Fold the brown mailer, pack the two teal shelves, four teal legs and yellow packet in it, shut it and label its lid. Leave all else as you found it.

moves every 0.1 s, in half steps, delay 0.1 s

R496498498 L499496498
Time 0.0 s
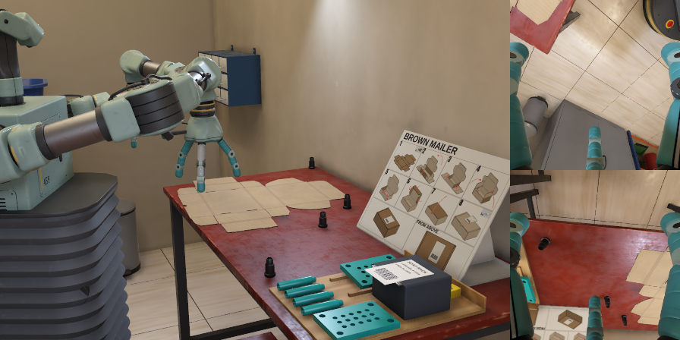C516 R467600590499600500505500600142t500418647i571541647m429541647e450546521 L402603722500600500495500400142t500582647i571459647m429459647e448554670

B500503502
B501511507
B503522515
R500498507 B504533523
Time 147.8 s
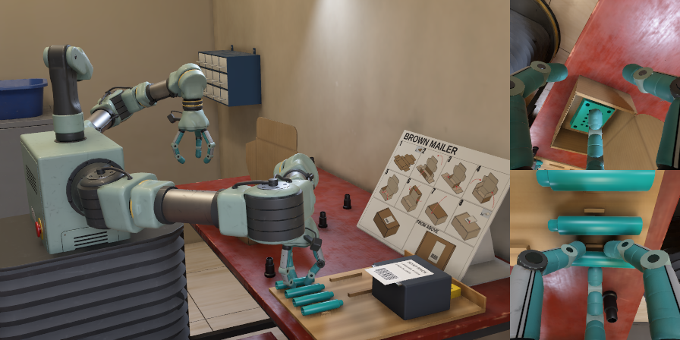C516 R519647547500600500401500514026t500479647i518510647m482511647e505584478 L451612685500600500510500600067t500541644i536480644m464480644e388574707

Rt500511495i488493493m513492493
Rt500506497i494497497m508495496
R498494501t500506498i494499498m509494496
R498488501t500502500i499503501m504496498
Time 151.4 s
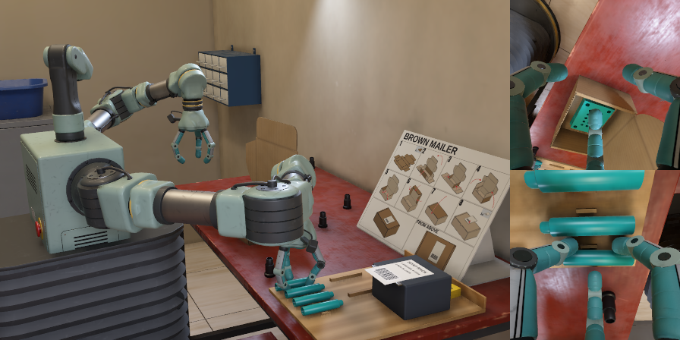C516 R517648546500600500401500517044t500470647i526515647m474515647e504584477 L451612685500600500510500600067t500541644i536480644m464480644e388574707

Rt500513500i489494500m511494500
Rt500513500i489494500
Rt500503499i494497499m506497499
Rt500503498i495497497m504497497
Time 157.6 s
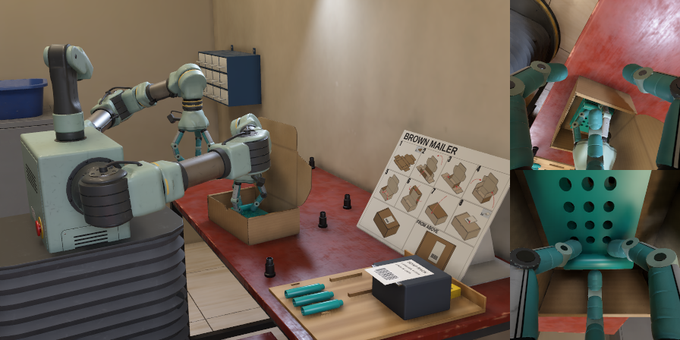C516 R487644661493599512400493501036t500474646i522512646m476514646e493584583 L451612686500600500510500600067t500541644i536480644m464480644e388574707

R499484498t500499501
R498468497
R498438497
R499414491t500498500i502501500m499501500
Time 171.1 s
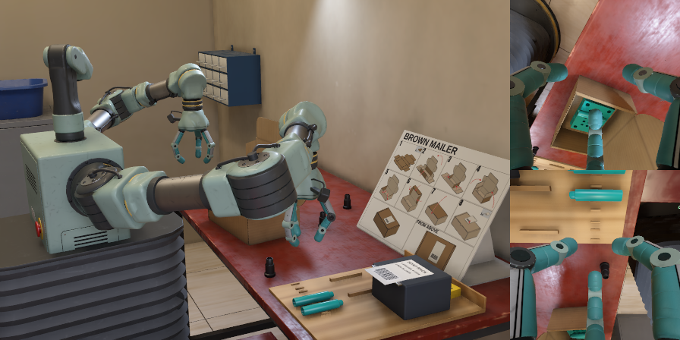C516 R522620538500600501401500514044t500470646i525515647m474515646e500571474 L451612685500600500510500600067t500541644i536480644m464480644e388574707

R520566447
R509548476
R504524491
hold
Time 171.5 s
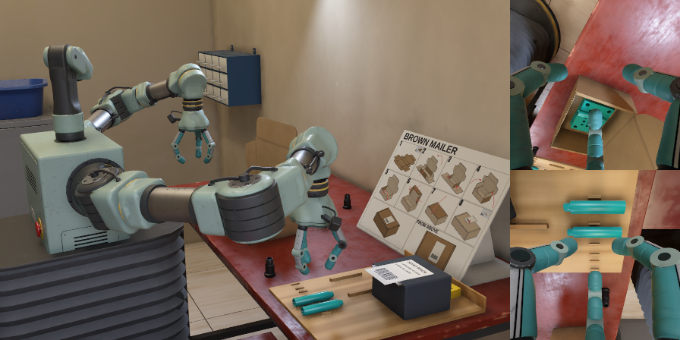C516 R526630529500600500401500514044t500470646i525515647m474515646e495578465 L451612685500600500510500600067t500541644i536480644m464480644e388574707

hold
R497496499
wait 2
R497506499
R497518499
R497540499
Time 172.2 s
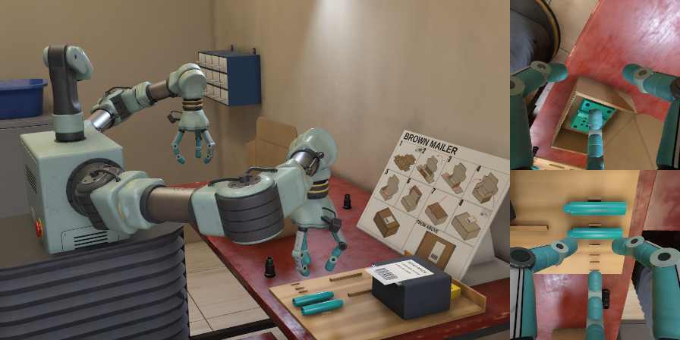C516 R526631529500600500401500514044t500470646i525515647m474515646e495578465 L451612685500600500510500600067t500541644i536480644m464480644e388574707

R499554498
R499560498
R499554498500500500500
R499546498
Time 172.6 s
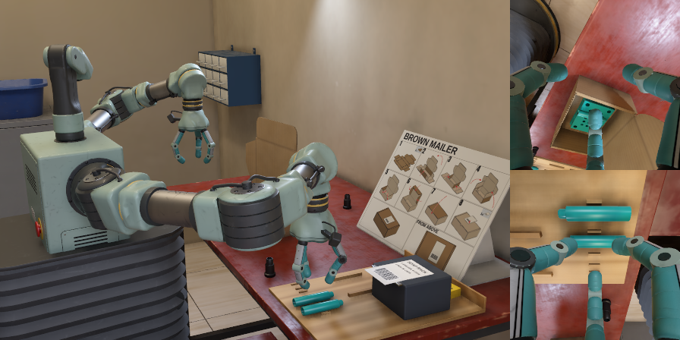C516 R526639528500600500401500514044t500470646i525515647m474515646e495581465 L451612685500600500510500600067t500541644i536480644m464480644e388574707

R497538499
R497528499
R498518501
hold
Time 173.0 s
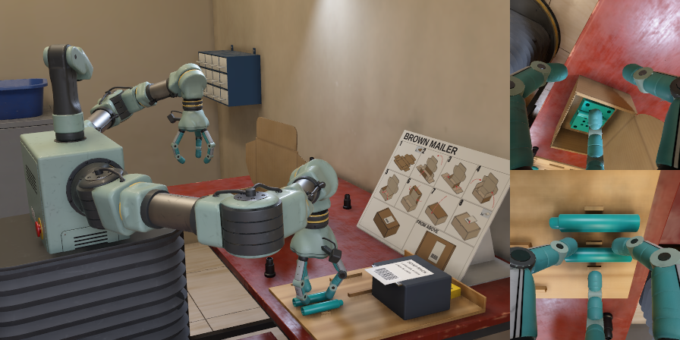C516 R526647528500600500401500514044t500470646i525515647m474515646e496585465 L451612685500600500510500600067t500541644i536480644m464480644e388574707

R498502501
hold
Rt500503500i496498500m503498500
Rt500511500i490494500m510494500
Rt500511500i490494500
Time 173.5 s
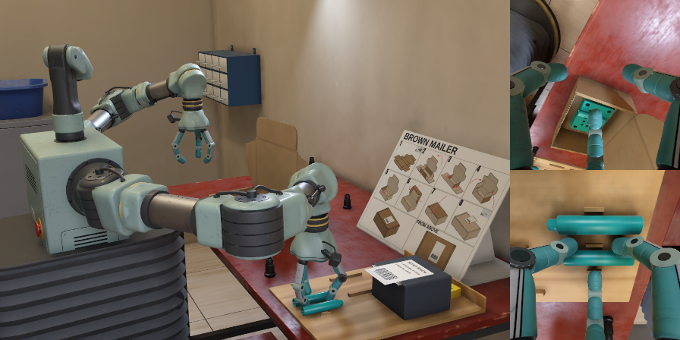C516 R526648529500600500401500514041t500471646i524514647m475514646e496585465 L451612685500600500510500600067t500541644i536480644m464480644e388574707

Rt500511500i490494500m510494500
Rt500502499i495498498m503498499
Rt500504498i492497496m506496497
Rt500507496i489495493m510494494
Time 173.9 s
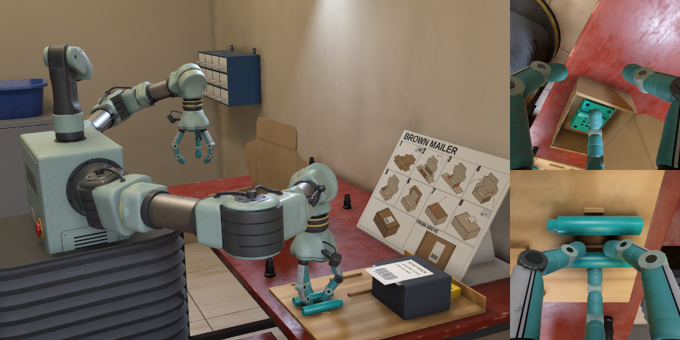C516 R526648528500600500401500514024t500480647i517509648m483510647e496585465 L451612685500600500510500600067t500541644i536480644m464480644e388574707

Rt500507497i491496495m509495495
Rm510495495
R497492499t500504498m509495495
R497484499
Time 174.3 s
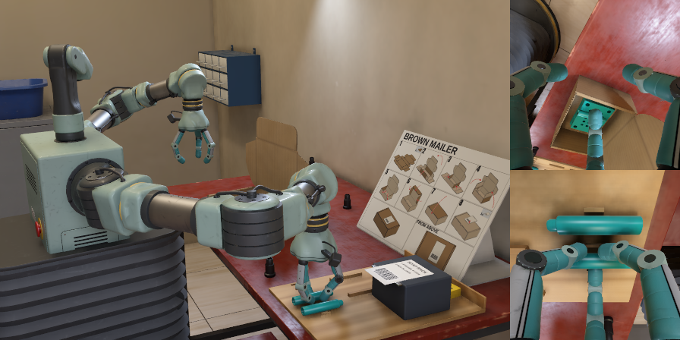C516 R526648528500600500401500514019t500481645i513505644m483510646e496585465 L451612685500600500510500600067t500541644i536480644m464480644e388574707

R497468499
R500452500i494500498
R500436500
R500426500e500468504
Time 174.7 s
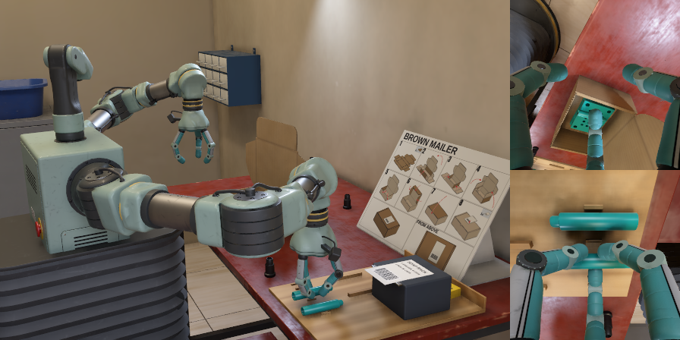C516 R526643528500600500401500514018t500483645i513505644m483510646e495583465 L451612685500600500510500600067t500541644i536480644m464480644e388574707

R497416499e501460509
R497414499
R497426499
R498446501
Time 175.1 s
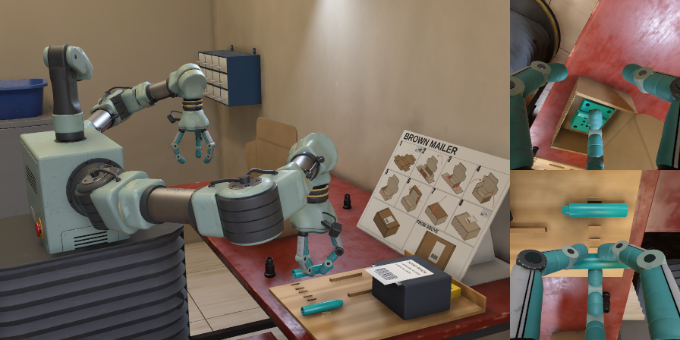C516 R526631528500600500401500514018t500483645i513504644m483510646e495578465 L451612685500600500510500600067t500541644i536480644m464480644e388575707

R500470500i494501498
hold
hold
R497498499
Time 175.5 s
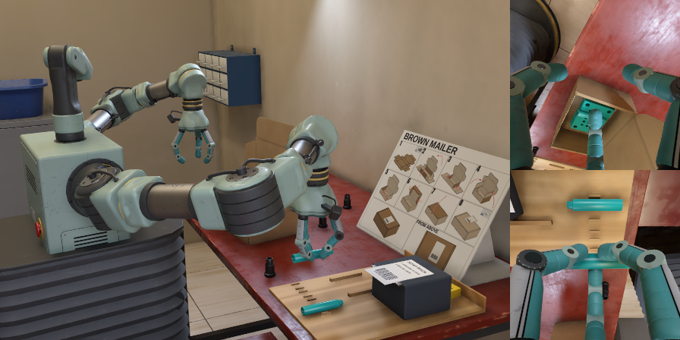C516 R526624529500600500401500514018t500483645i513505644m483510646e495575466 L451612685500600500510500600067t500541644i536480644m464480644e388575707

hold
R496496505
R488486528500498500500
R477478560
R468480603500496500500
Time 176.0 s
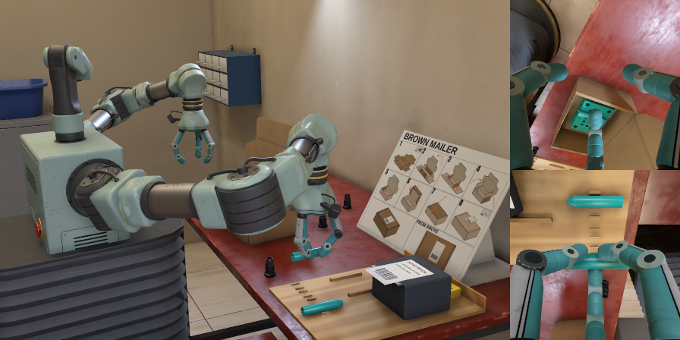C516 R525623531500600500401500514018t500483645i513505644m483510646e495574466 L451612685500600500510500600067t500541644i536480644m464480644e388575707

R463492635500494500500
R464502656500492500500
R463504661500490500500i493500498m511495495
R463504661502490499500t500504499i492500497m512494494
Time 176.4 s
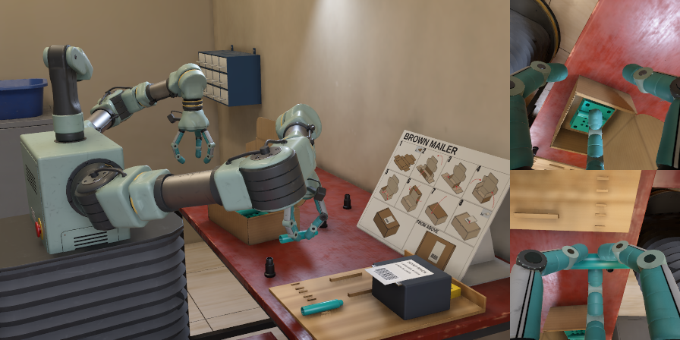C516 R520622553500600500401500510018t500483645i513505644m483510646e504571482 L451612685500600500510500600067t500541644i536480644m464480644e388574707

R463504661502492499500t500505498i490499496m513493493
R460506661502492499500t500504499i492500497m512494495
R459504659503494501500t500504498i490499496m513493493
R453504657503494501500t500505498m514492493
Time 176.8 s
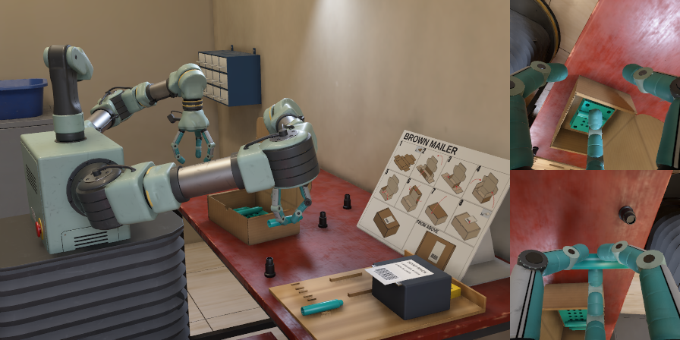C516 R513623581500600499400500505018t500483645i513505644m483511646e513569508 L451612686500600500510500600067t500541644i536480644m464480644e388574707

R449502658503494501500t500506498i489498495m515492492
R442502655m516492492
R441500653t500504498
R440502651502498499500t500504498
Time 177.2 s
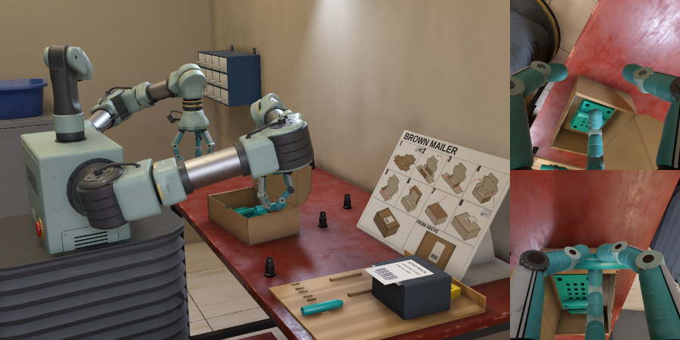C516 R505624609500600500400500502016t500485644i512504644m483511646e513569535 L451612686500600500510500600067t500541644i536480644m464480644e388574707

R446502648i489499495
R461508639
R478516624i489500495
R493534595
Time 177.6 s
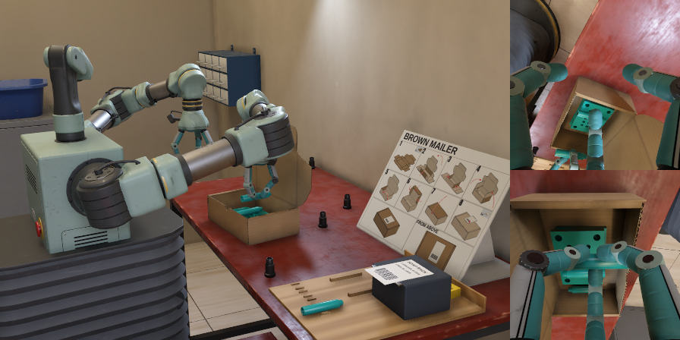C516 R496625634500600500400500501016t500485644i512504643m483511646e505569561 L451612686500600500510500600067t500541644i536480644m464480644e388574707

R499552561i489500496
R503566528
R503570510t500502499i491501497m514493493
R500562500t499500500i493502498m512494495
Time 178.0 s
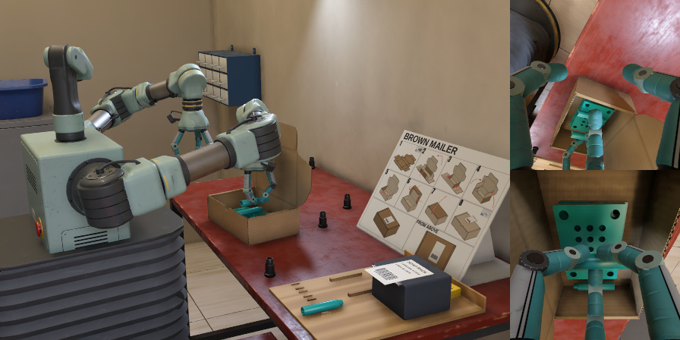C516 R496636645500600500400500501016t500485644i512504644m483511646e499577574 L451612686500600500510500600067t500541644i536480644m464480644e388574707

R498546497m513494494
R498528497
R500516496
R501506497
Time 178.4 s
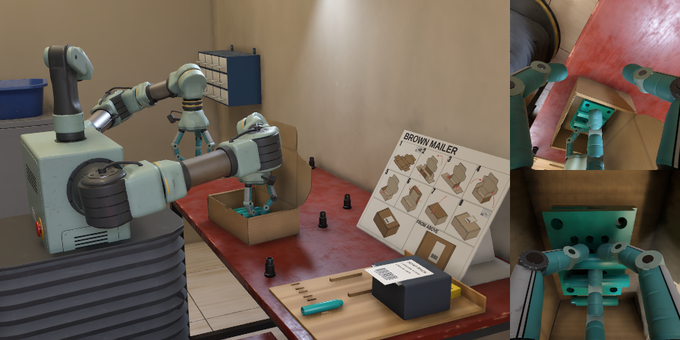C516 R496643645500600500400500501017t500484645i512504644m482511646e499581574 L451612686500600500510500600067t500541644i536480644m464480644e388574707

hold
R499498498
Ri492502497m514494494
hold
hold
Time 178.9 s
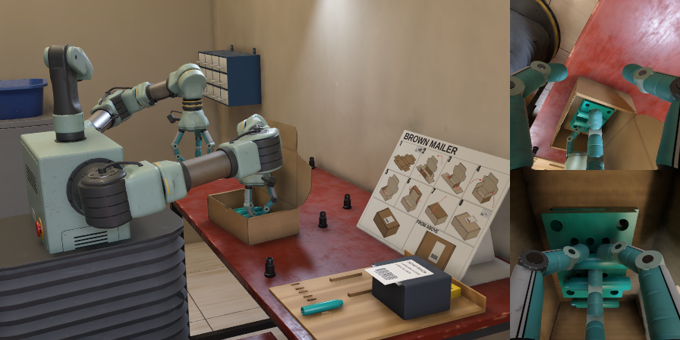C516 R496644645500600500400500501017t500484645i512504644m482510646e500581574 L451612686500600500510500600067t500541644i536480644m464480644e388574707

hold
R500498496m514494493
Rt499500500
hold
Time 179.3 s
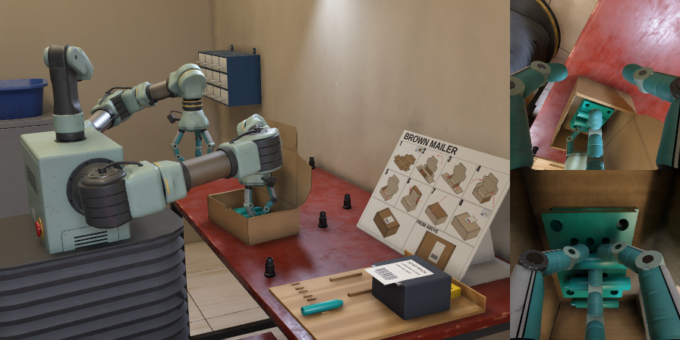C516 R496644645500600500400500501017t500484645i512504644m483510646e500581574 L451612686500600500510500600067t500541644i536480644m464480644e388574707

hold
R498498497i495501498m511495495
Ri498501499m504498498
Rt500499500i501500500m499500500
Rt500498500i502501500m498501500
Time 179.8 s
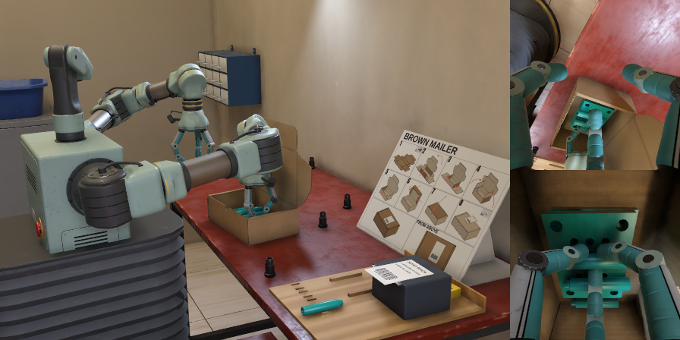C516 R496644645500600500400500501018t500483645i513504644m481511647e500581574 L451612686500600500510500600067t500541644i536480644m464480644e388574707

Rt500496500i503502500m498502500
Rt500495500i504503500m497502499
Rt500493501i508507502m496503500
Ri507507502m496502500
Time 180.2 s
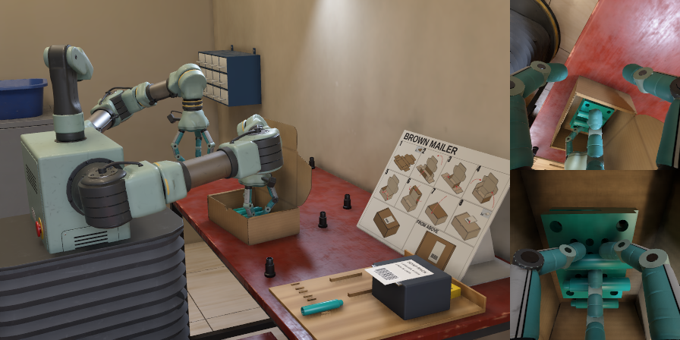C516 R496644645500600500400500501028t500478645i517507644m479513646e500582574 L451612686500600500510500600067t500541644i536480644m464480644e388574707

Rt500496501i506506502
hold
R498494497t500498501
R498484497
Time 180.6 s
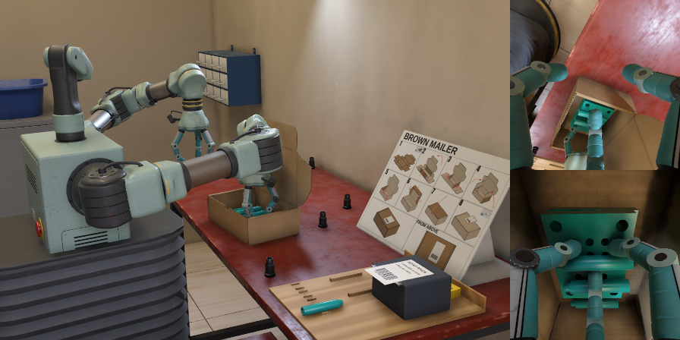C516 R496644645500600500400500501037t500474646i523513646m476514646e500581574 L451612686500600500510500600067t500541644i536480644m464480644e388574707

R498468497m500499500
R501438497m501499500
R500414496t500498500i502502500m499501500
R501410481m499501500
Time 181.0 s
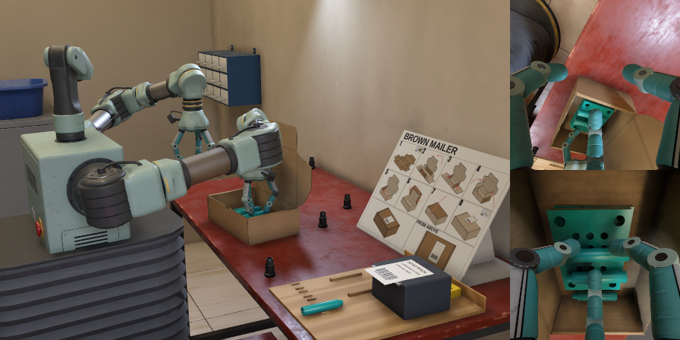C516 R496635645500600500400500501038t500473647i523513646m476514646e499576574 L451612686500600500510500600067t500541644i536480644m464480644e388574707

R498422462t500496500i504503500m496502500
R500446437t500496500i504502500m496502500
R502464417t500496500i504502500
R512480398t500497500i503502500m497502500
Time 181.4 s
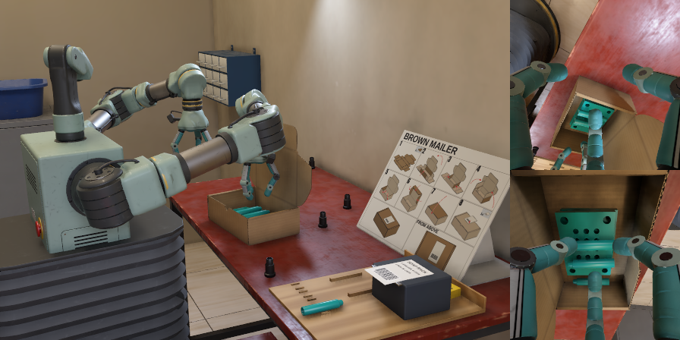C516 R496625639500600501400500501047t500469647i527516646m473516646e501569569 L451612686500600500510500600067t500541644i536480644m464480644e388574707

R522484380
R533488362498500501500
R538488352
R542488346
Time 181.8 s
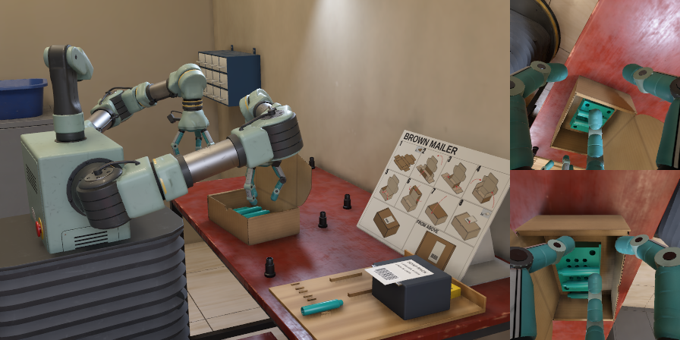C516 R500623618500600501400500501052t500466647i529517646m471517647e509567551 L451612686500600500510500600067t500541644i536480644m464480644e388574707

R543488345498502501500
R542488343498504501500
R543490345498506501500
R542490346500508500500
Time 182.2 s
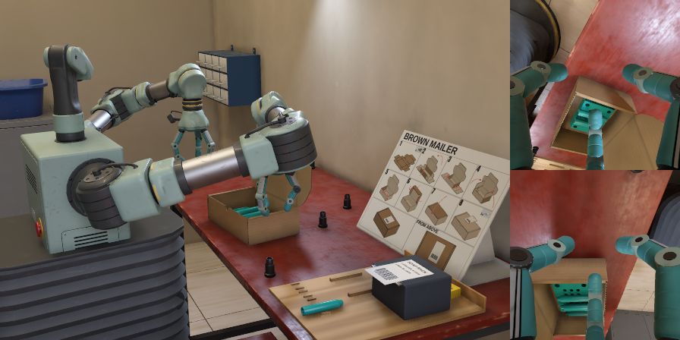C516 R508621592500600500400500503052t500466647i529517646m470517647e513566525 L451612686500600500510500600067t500541644i536480644m464480644e388574707

R542490346500508500500
R540492344498508501500
R542490346498508501500
R542490346497508499500
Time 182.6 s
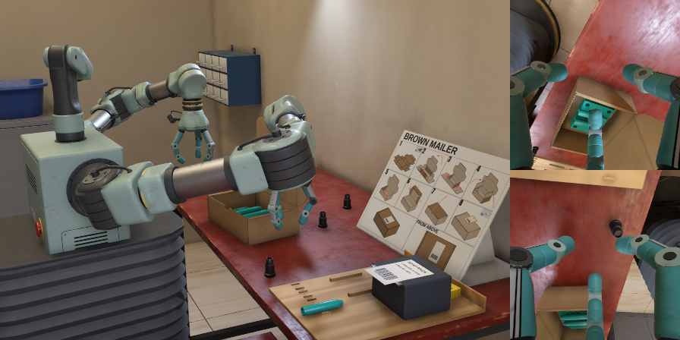C516 R515620566500600501400500507052t500466647i529517646m470517647e510567498 L451612685500600500510500600067t500541644i536480644m464480644e387575707

R542490346499510498500
R542490346499510498500
R541494348498508501500
R540514363498508501500
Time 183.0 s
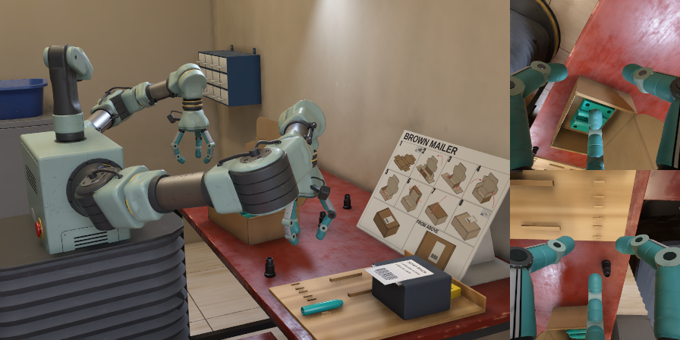C516 R524619536500600501401500513052t500466647i529517646m470517647e498571471 L451612685500600500510500600067t500541644i536480644m464480644e388575707

R536540384
R527562417
R520566447
R511546475
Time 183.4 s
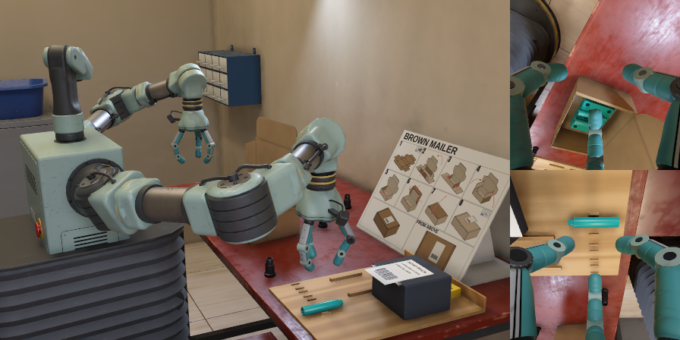C516 R529626520499600501401499515052t500466647i529517646m470517647e492576462 L451612685500600500510500600067t500541644i536480644m464480644e388575707

R504522491
hold
hold
hold
hold
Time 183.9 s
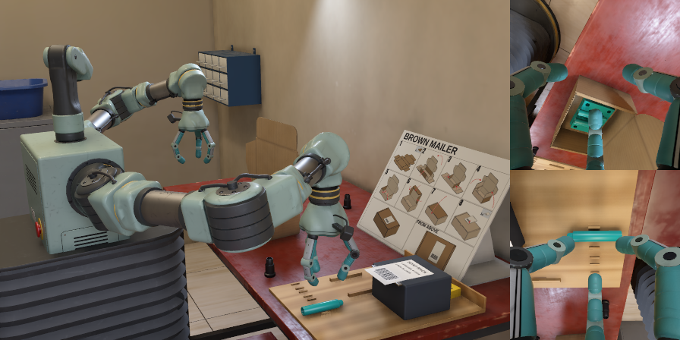C516 R530630518500600500401500515052t500466647i529517646m470517647e491579460 L451612685500600500510500600067t500541644i536480644m464480644e388575707

hold
R498496504
hold
hold
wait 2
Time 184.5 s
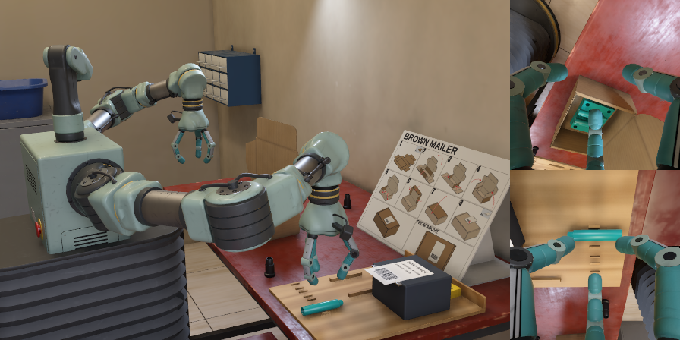C516 R530630519500600500401500516052t500466647i529517646m470517647e491579460 L451612685500600500510500600067t500541644i536480644m464480644e388575707

R497508499
R497520499
R497540499
R499554498500498500500
R499558498
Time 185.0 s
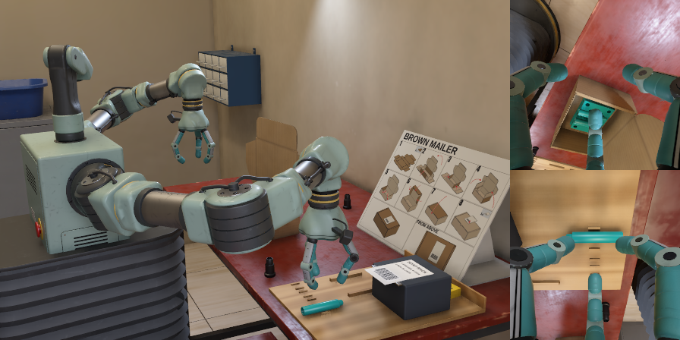C516 R530635519500600500401500515052t500466647i529517646m470517647e491581460 L451612685500600500510500600067t500541644i536480644m464480644e388575707

R499554498
R497546499
R497538499
R498528501
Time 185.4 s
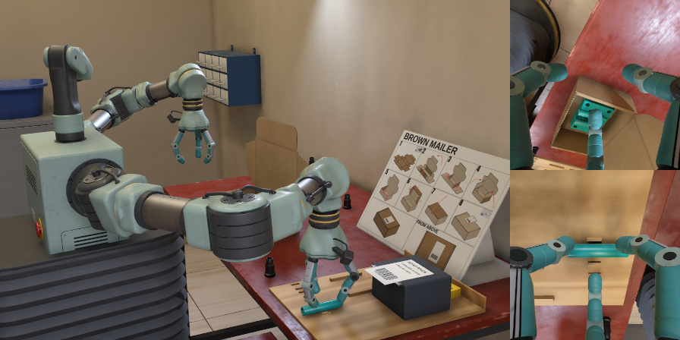C516 R530643518500600500401500515052t500466647i529517646m470517647e491583460 L451612685500600500510500600067t500541644i536480644m464480644e388575707

R498518501
hold
hold
hold
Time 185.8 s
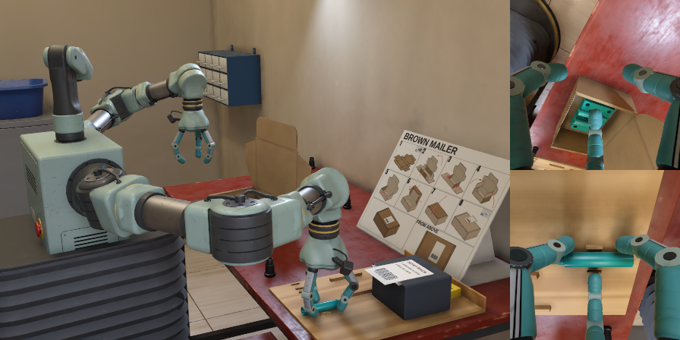C516 R530648519500600500401500515052t500466647i529517646m470517646e491585460 L451612685500600500510500600067t500541644i536480644m464480644e388575707

Rt500508500i494496500m507496500
Rt500512500i490494500m510494500
R499498498t500512500m510494500
Rt500512500i490494500m510494500
Rt500505500i491495500m509495500
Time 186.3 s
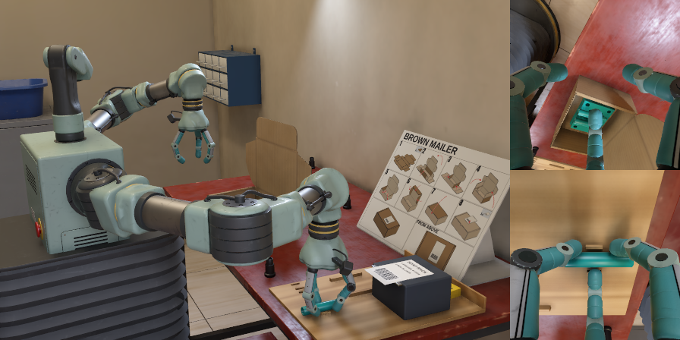C516 R530648519500600500401500515030t500478647i521512646m479512647e491585460 L451612685500600500510500600067t500541644i536480644m464480644e388575707

Rt500505500i496497500m504497500
Rt500500499i495497500m500500499
Rt500505498i495498498m507496497
Rt500509496i490496495m512493494
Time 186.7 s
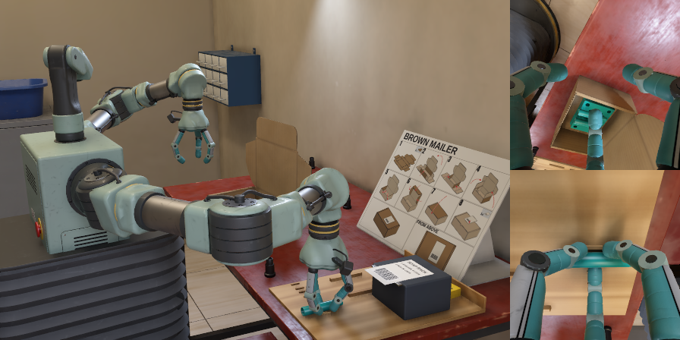C516 R530648519500600500401500515023t500482647i517509647m481511648e491585460 L451612685500600500510500600067t500541644i536480644m464480644e388575707

Ri491496494
R498494501
R497488499i494498497
R498476501
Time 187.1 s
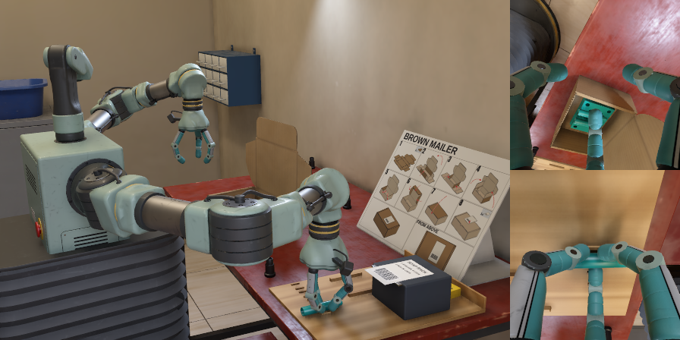C516 R530648518500600500401500515016t500485646i512504644m483511647e491585460 L451612685500600500510500600067t500541644i536480644m464480644e388575707

R497462499
R498444501
R498430501
R498420501t500505498i494500498m512492494
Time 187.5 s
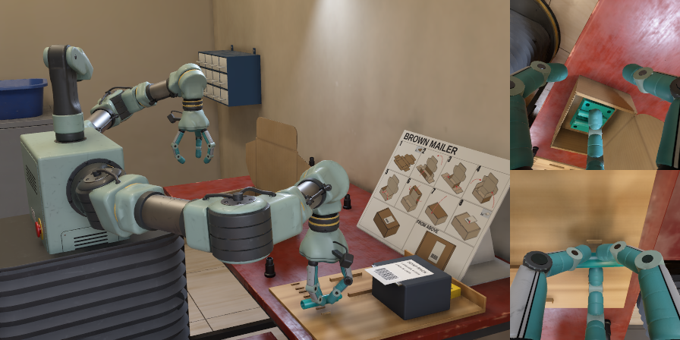C516 R530643518500600500401500515015t500486645i512503644m483511647e491583459 L451612685500600500510500600067t500541644i536480644m464480644e388575707

R497414499e502464508
R497420499
R497436499m512491494
R497460499
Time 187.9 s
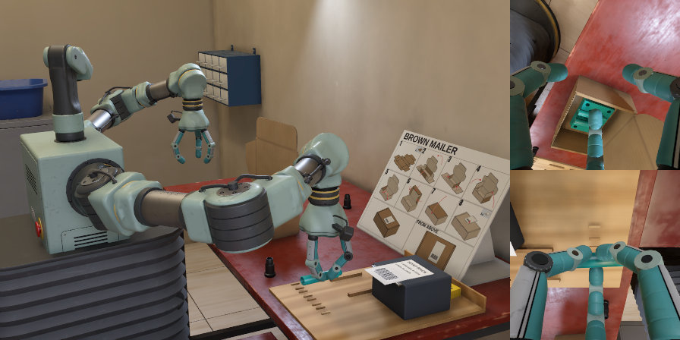C516 R530629519500600500401500515014t500487645i511503644m483511647e491578460 L451612685500600500510500600067t500541644i536480644m464480644e388574707

R500480500
R500490500
Ri494501498
hold
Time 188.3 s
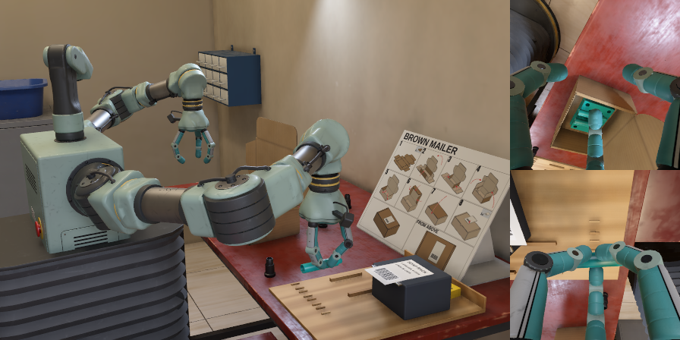C516 R530624519500600500401500515014t500487645i511503644m483511647e491576461 L451612685500600500510500600067t500541644i536480644m464480644e388574707

hold
R488486523500498500500
R478478553
R468478595500496500500
R465490625500496500500
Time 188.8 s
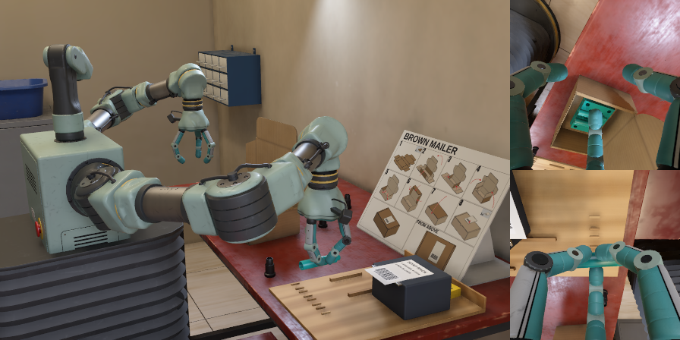C516 R529623522500600500401500514014t500487645i511503644m483511647e492575462 L451612685500600500510500600067t500541644i536480644m464480644e388574707

R462500645500494500500
R461504651500492500500t500505497i493501497m512490493
R461504651502492499500t500506496i492500496m514489492
R460502649502492499500t500507496i491500496
